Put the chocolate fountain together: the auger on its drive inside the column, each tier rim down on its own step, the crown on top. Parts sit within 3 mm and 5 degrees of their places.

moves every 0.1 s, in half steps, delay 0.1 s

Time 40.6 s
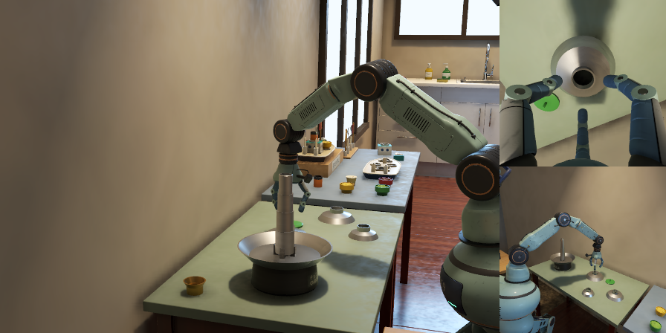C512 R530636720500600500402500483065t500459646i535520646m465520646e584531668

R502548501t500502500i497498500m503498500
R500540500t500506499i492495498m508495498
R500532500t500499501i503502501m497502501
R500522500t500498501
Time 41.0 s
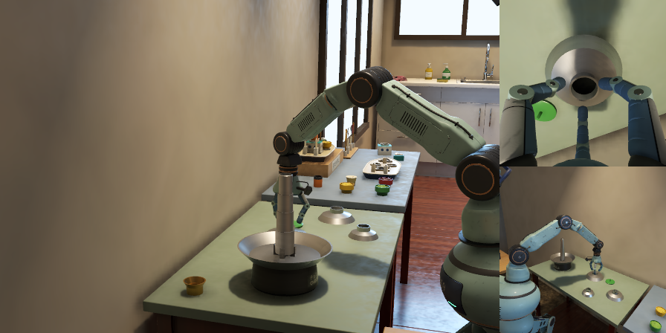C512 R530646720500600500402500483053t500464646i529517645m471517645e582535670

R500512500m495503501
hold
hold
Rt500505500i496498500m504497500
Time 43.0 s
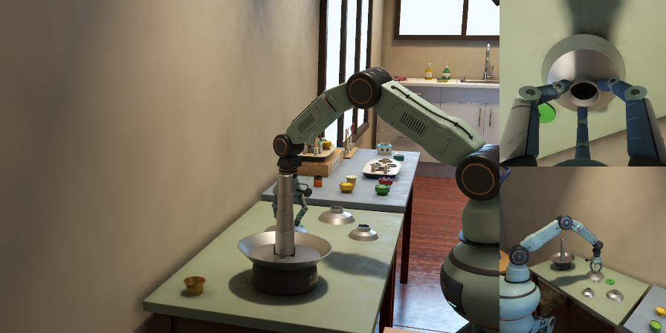C512 R530643720500600500402500481046t500471646i528516646m472516646e583533669

R498426469501486498500
R495416454500480500500
R495408448500476500500
R496408446498476499500
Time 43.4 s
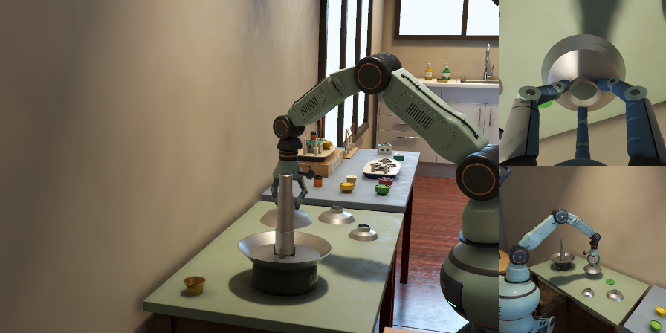C512 R530625711500600501405500468046t500471646i528516646m472516646e587521660

R494406445498476499500
R494408442498478499500
R492410438500476500500m515494495
R492414438500476500500
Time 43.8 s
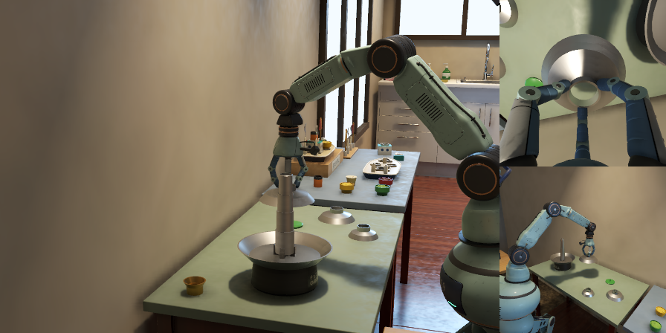C512 R529605698500600501412500452046t500471646i528516646m472516646e594510649

R492416433498476499500
R493418428497476500500
R493422428497476500500
R493426423500478500500
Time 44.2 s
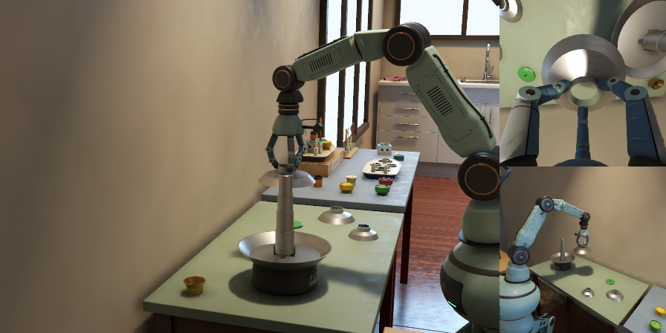C512 R528587683500600500423500436046t500471646i528516646m472516646e601503640

R491432418500478500500
R490440413498476499500
R491454406498476499500
R489470399500476500500
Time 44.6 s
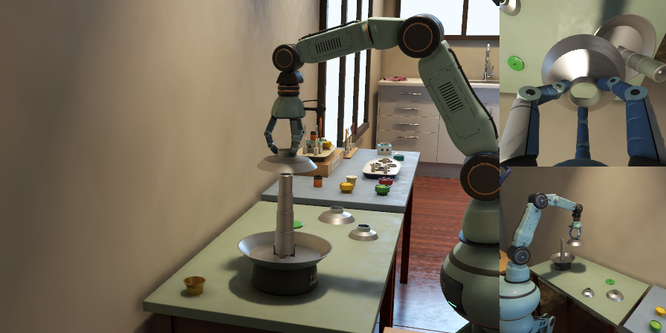C512 R526574663500600501435501424046t500471646i528516646m472516646e606499631

R489492396500476500500
R489508396497476500500
R490520410497480500500
R493526425498484499500
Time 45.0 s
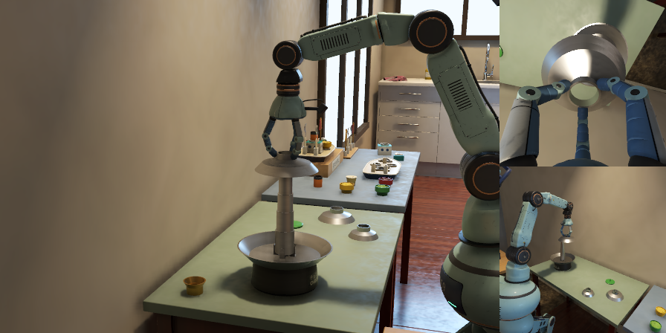C512 R524575641500600501449501414046t500471646i528516646m472516646e609497625

R495522448498488499500i485493495
R496516468499492502500
R499506486499496502500
R501500496
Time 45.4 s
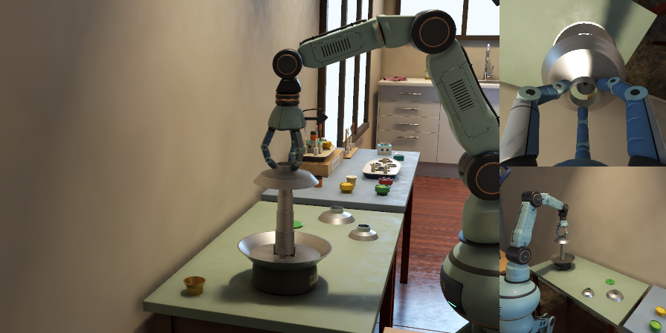C512 R524579633500600501455500411046t500471646i528516646m472516646e608497624

hold
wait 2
R498506499
R497516497
R498528499498500499500
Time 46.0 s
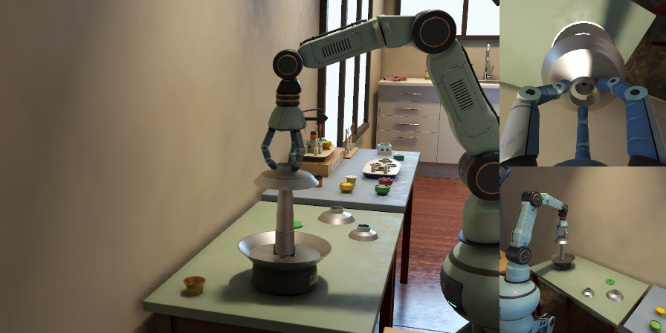C512 R524580633500600500455500411046t500471646i528516646m472516646e608497624

R500536500
R500546500
R500556500
R500560500
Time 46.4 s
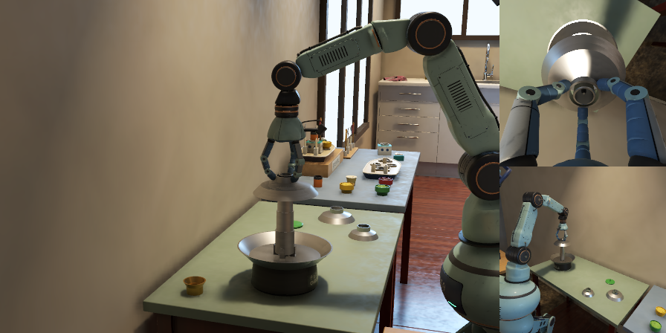C512 R523590633500600500455500411046t500471646i528517646m472516646e604499624

R502558501
R503552500
R500544500
R500532500
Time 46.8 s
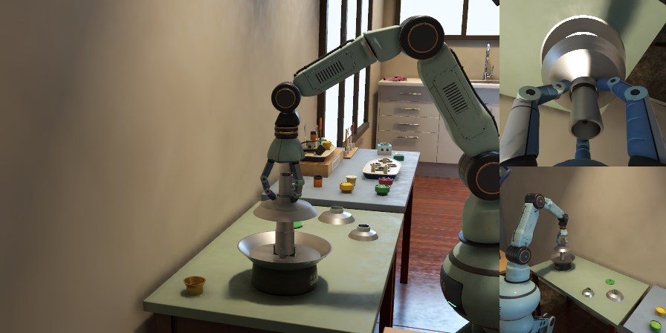C512 R523602633500600500455500411046t500471646i528517646m472516646e600501625

R500522500
R498512496
R496506489
R493500486
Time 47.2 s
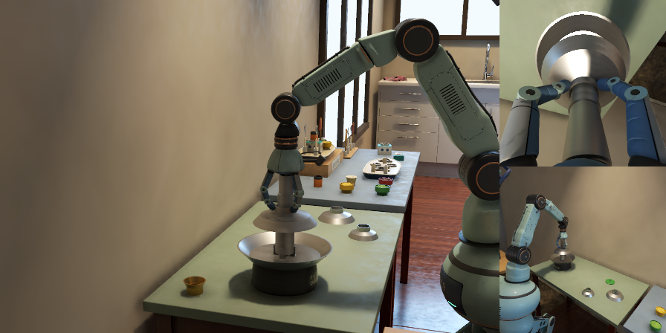C512 R523607632500600500455500411046t500471646i528516646m472516646e599502624

R493498486
hold
R498500496499500502500
R498500496
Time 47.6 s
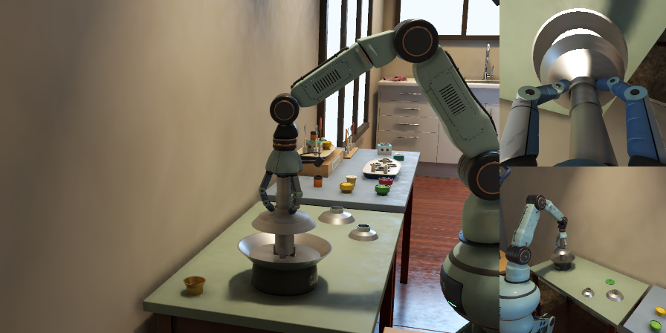C512 R522607630500600500455500411046t500470646i528516646m472515646e598502624

hold
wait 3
R497500495
R497500492t500508498i489496497m512497497
R497500492t500503499i496499499m504499499
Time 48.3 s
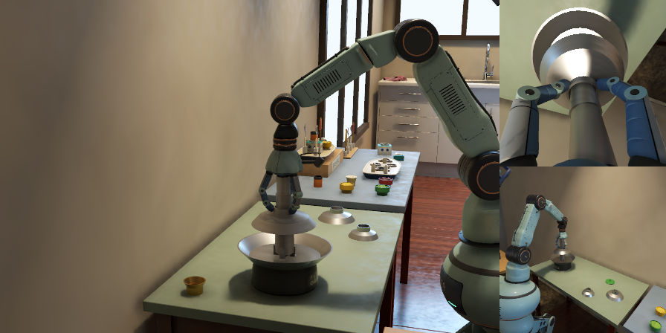C512 R522607630500600500455500411047t500469646i528515646m472515646e598502624

R497500492t500499500i501501500m499501500
R497500495495500503500
R498498499490500505500
R500498500485500508500
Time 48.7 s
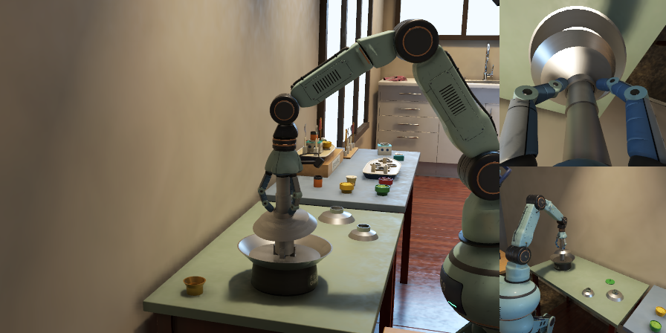C512 R522606629499600498455497411051t500465647i528516646m472515646e599502624

R502498501481500510500
R502500504478500510500t500505499
R502502504477500512500
R502502504475500513500t500506498
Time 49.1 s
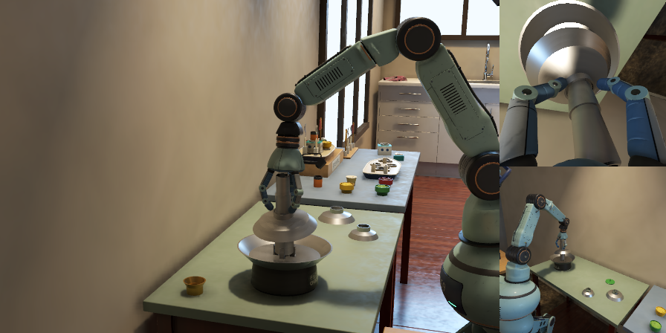C512 R522606630492598483456481412051t500465647i529516646m471516646e601501627

R503504505475500513500
R502508507475500513500t500506498
R503512505475500513500t500506499
R503512505477500512500t500506499
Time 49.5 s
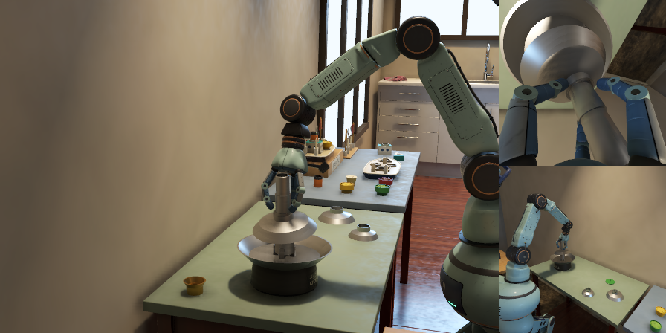C512 R522607631483592465459461417050t500467646i529516646m471516646e602501631

R503512505477500512500t500506499
R502516507477500512500
R503518505478500513500
R502520504488500508500t500505499
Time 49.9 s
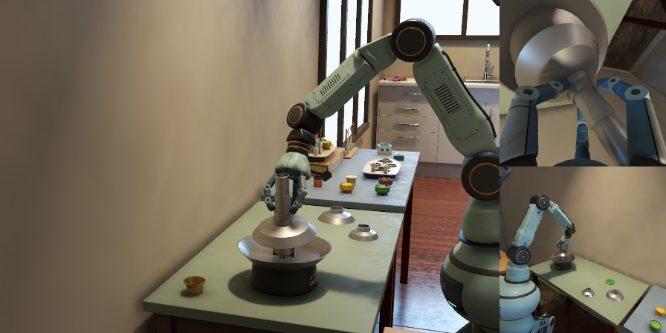C512 R523610632476583450463445425049t500469646i529516646m471516646e599503635

R502520501
R501516498m501499500
R501512498t500502500i499500500
Rt500501500
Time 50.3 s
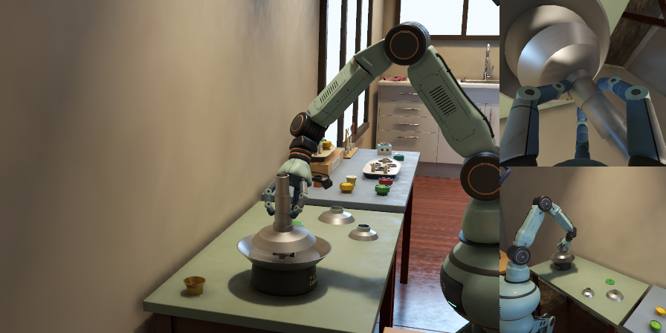C512 R523613633474581448464441427047t500472645i529516646m470516646e597504637

R498504499t500493501i504502500m497502500
R502500501t500487501i508505500m493505500
R503498505t500485500m493506500
R505496507t500489500i504503500m496504500
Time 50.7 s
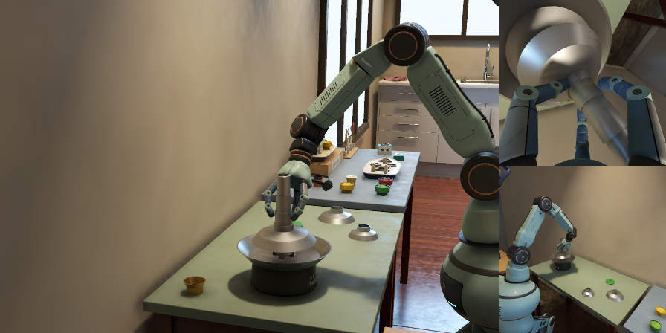C512 R524614633474581447464441427061t500462646i534519647m466518646e597504637

R503494508t500496500
R505492510t500501500
R503492508
R502496504t500502500
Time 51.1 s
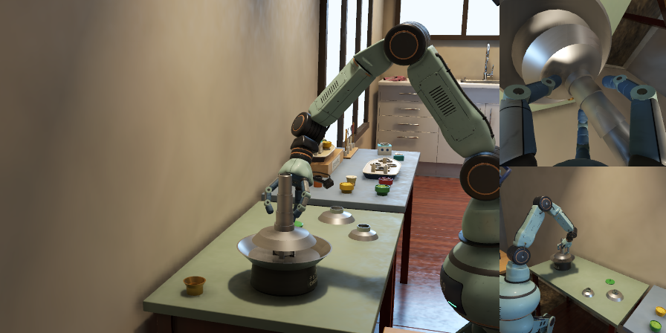C512 R524612635474581447464441428069t500456646i536521646m464521646e598504637

hold
hold
R507492511
R512482523
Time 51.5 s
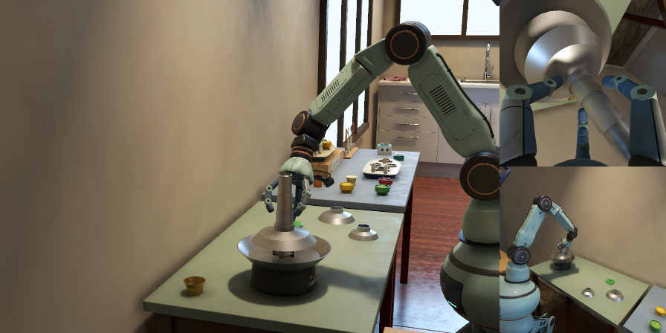C512 R525612636474581447464441427068t500458646i536521646m464521646e599504637

R521474539
R530470557
R538466575
R543466585498502499500
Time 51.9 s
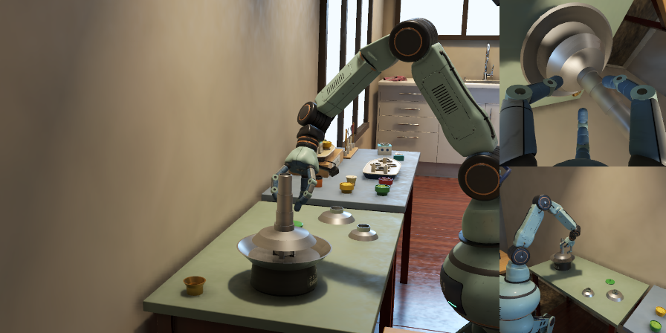C512 R531605649474581447464441428068t500458646i536521646m464521646e603502640

R542474586500512494500
R536486584502522489500
R533496581504528483500
R530502581503530481500
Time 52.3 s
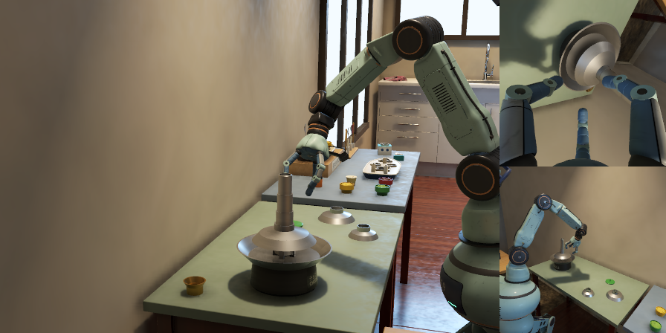C512 R539601668473583452450445433068t500458646i536521646m464521646e607501645

R532510583503532481500
R532518583503532479500
R530522581501532477500
R529524580501532480500
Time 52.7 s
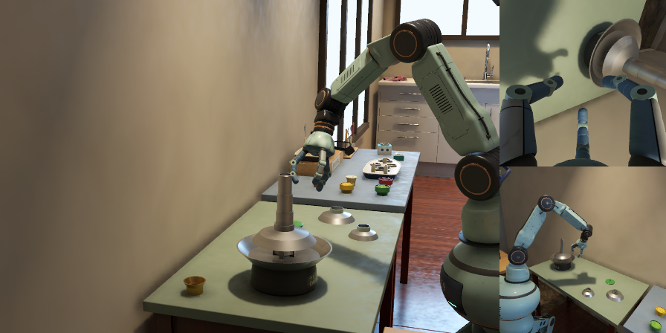C512 R546605686475588460427456448068t500458646i536521646m464521646e606504652

R529526583501532480500
R529528583501532480500
R531528584503532481500
R532528585503532481500
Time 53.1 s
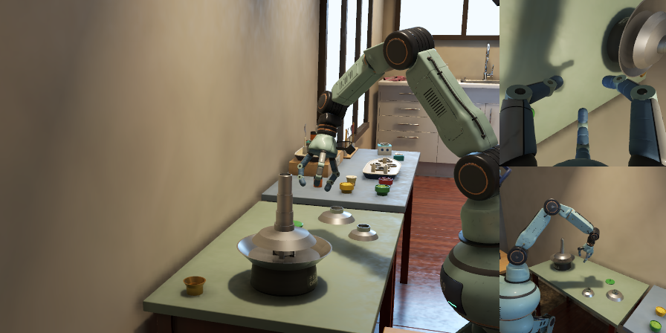C512 R552611705479592466411468467068t500458646i536521646m464521646e604509662

R534528587506532481500
R532528588506532481500
R532528588506534484500
R532530588506534484500
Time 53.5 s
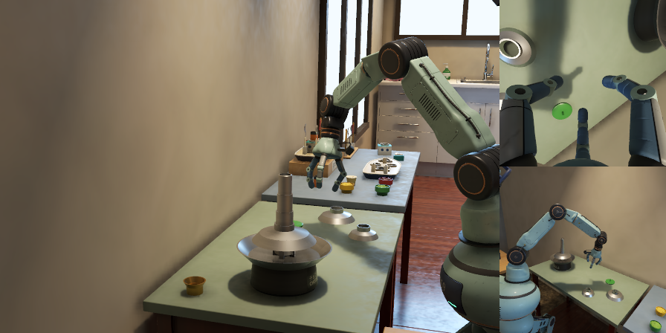C512 R559617725485595474402482491068t500458646i536521646m464521646e604517673

R534530590509532484500
R534530592509534484500
R536530594510534485500
R536532594512532486500
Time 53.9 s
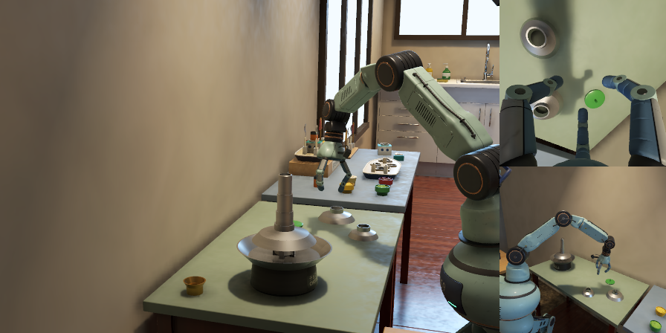C512 R567623746491598483401493515068t500458646i536521646m464521646e605526684

R534532595513534488500
R534532592513534488500
R534532590515532489500
R529528580515528492500
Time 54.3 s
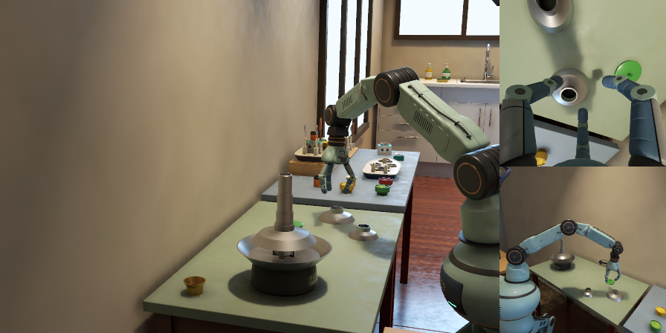C512 R574631767497600494408499539068t500458646i536521646m464521646e607539694

R520520559511520493500
R513514537508514497500
R506508518
hold
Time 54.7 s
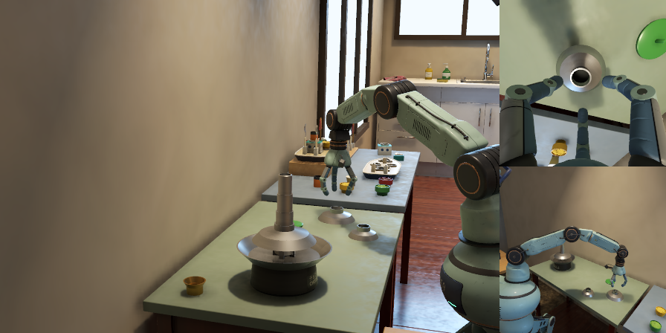C512 R577634776499600500413499550068t500458646i536521646m464521646e608546699

R500500500501500498500
hold
hold
R501510498t500505500i496497500m504497500
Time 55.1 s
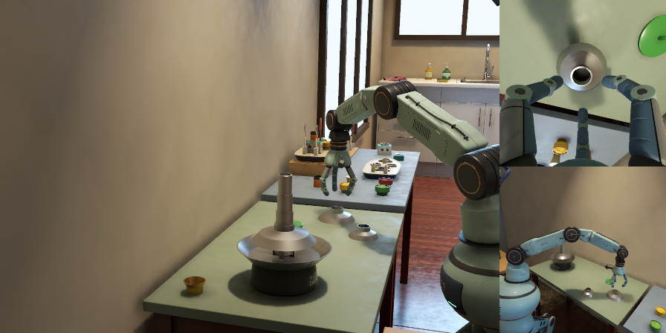C512 R577634776500600500413500550068t500458646i536521646m464521646e608546699

R503522497
R503536497t500504500i496498500m504497500
R501546498t500501500i499500500m501500500
R501548498t500504499i495497499m505497499
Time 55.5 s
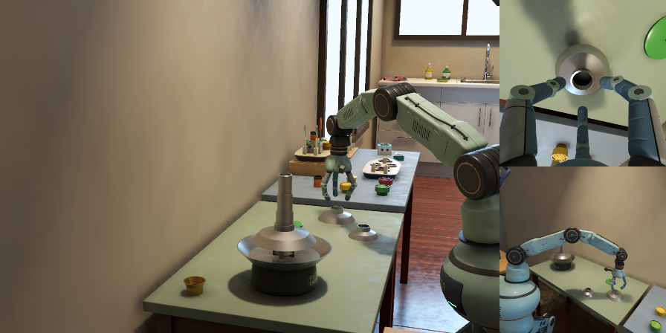C512 R578641776500600500413500550059t500463646i532519647m468518646e607548700

R501544498t500503500i497498500m502499500
R500532500t500503500i495497499m505497499
R500524500t500499500i500500501m500500501
R500512500t500500501
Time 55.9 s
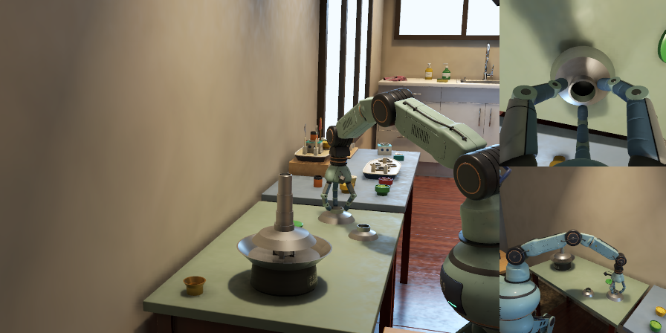C512 R578649776500600500413500549051t500466646i528516646m472516646e607552701

hold
hold
Rt500505500i495497500m505497500
Rt500506500
Rt500506500i495497500m505497500
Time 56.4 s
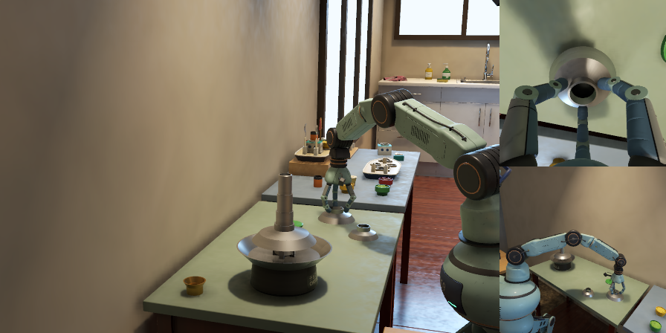C512 R578649776500600500413500549048t500468647i528516647m472516647e607552701

Rt500506500i499499500
Rt500504499i494497498m506497498
Rt500508496i488493495m511493495
Rt500511495i483490493m516491493
hold
Ri485492494m515492494
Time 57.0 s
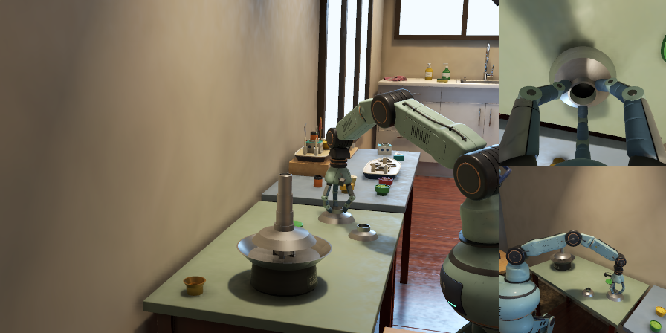C512 R578649776500600500413500550042t500472646i525514647m475514647e607552701

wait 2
R498486499
R498474496
R494460482500498500500
R487452466500496500500
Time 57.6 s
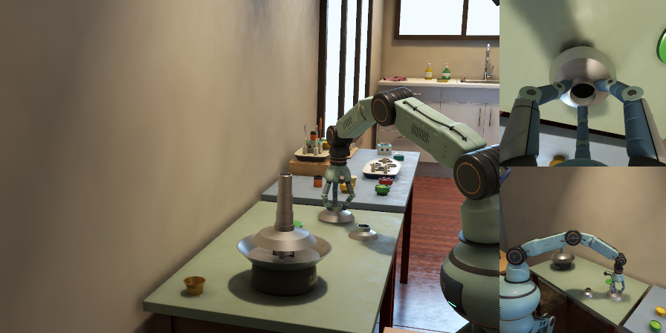C512 R578646775500600500413499549042t500472646i525514647m475514647e606548699

R477446444500494500500
R470446424500492500500
R464446413498492499500
R464446413498492499500
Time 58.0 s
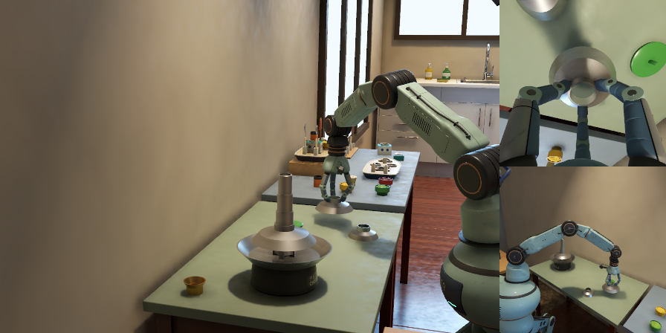C512 R573634761499600501411499545042t500472646i525514647m475514647e603531687

R463446411498490499500
R463446411498490499500
R465446412497492500500
R465444412499492502500
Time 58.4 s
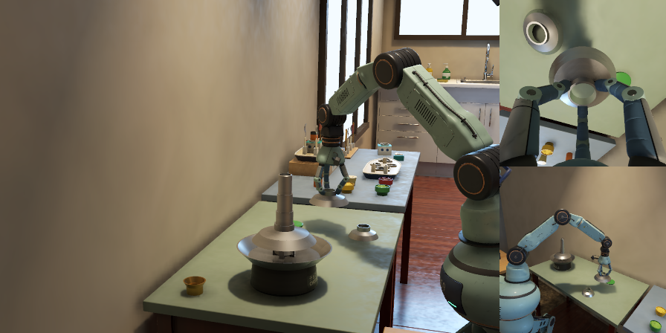C512 R565622742500600501408500539042t500472646i525514647m475514647e602517672

R465444412500490500500
R464446413498490499500
R462446412497492500500
R465446412497490500500
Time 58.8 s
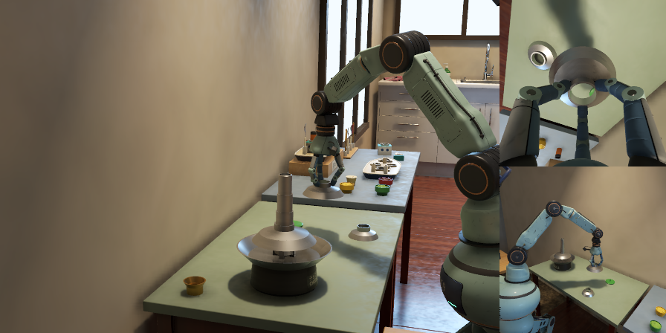C512 R557610722500600501405499532042t500472646i525514647m475514647e604507657

R465448415498490499500
R464448413498492499500
R462444412497492500500
R465446412497490500500
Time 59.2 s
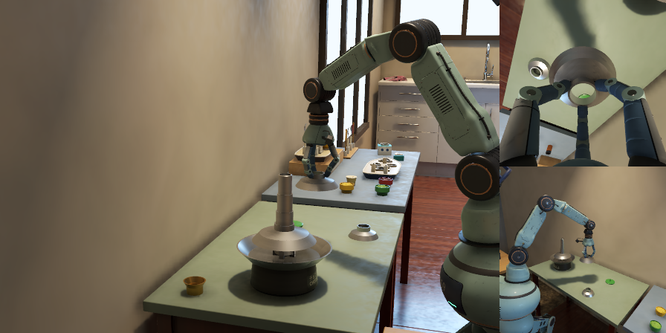C512 R550599702500600501403500526042t500472646i525514647m475514647e607501644

R464446413500490500500
R464446413500492500500
R465446415497492500500
R464446413497490500500
